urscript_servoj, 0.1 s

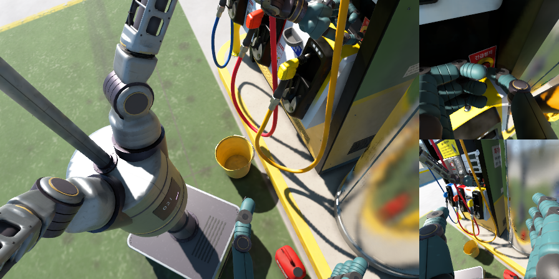R joints 16 24 4 109 62 73 -30, 635 -28 1527, 9 98 -18, 97 -12 -19, 202, tips 0 -119 232, 37 116 235, 0 116 235, -37 116 235. L joints 60 23 -2 108 112 40 -62, 612 818 1316, 87 23 -44, 26 -97 0, 0, tips 0 3 232, 37 -18 173, 0 -18 174, -37 -18 173. Torso joints 348. Camera 613 -152 2184, -33 36 -87, 89 43 -16
servoj([0.2722, 0.4186, 0.0743, 1.8944, 1.0769, 1.2743, -0.5307]) # right
rq_move(0) # right
set_thumb([0.000, -0.119, 0.232]) # right
set_index([0.037, 0.116, 0.235]) # right
set_middle([0.000, 0.116, 0.235]) # right
set_ring([-0.037, 0.116, 0.235]) # right
servoj([1.0427, 0.4034, -0.0399, 1.8856, 1.9517, 0.7028, -1.0799]) # left
rq_move(255) # left
set_thumb([0.000, 0.003, 0.232]) # left
set_index([0.037, -0.018, 0.173]) # left
set_middle([0.000, -0.018, 0.174]) # left
set_ring([-0.037, -0.018, 0.173]) # left
set_torso([0.348])

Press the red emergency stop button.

servoj([0.2690, 0.4247, 0.0752, 1.8889, 1.0776, 1.2707, -0.5275]) # right
servoj([1.0323, 0.4215, -0.0351, 1.8536, 1.9748, 0.6884, -1.0836]) # left
set_thumb([0.000, -0.001, 0.232]) # left
